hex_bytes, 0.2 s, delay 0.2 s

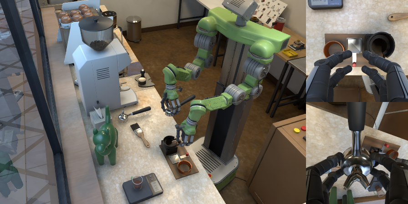R 133 1122 1210, 4 96 -27, 62 -24 -75, 54, tips 20 -35 146, 18 35 146, -18 34 146, -18 -35 146. L 192 1174 1010, -25 97 -8, -33 0 94, 21, tips 18 19 146, 18 -18 147, -18 -18 147, -18 18 147. Base. Camera 1321, 1 66 75, 100 -2 0

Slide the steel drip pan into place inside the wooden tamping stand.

7FD804803800800800AFC80080080080080080080080080080080080064E7D792C80F66D7DCD5C800800800800800800800800800800800800800800800
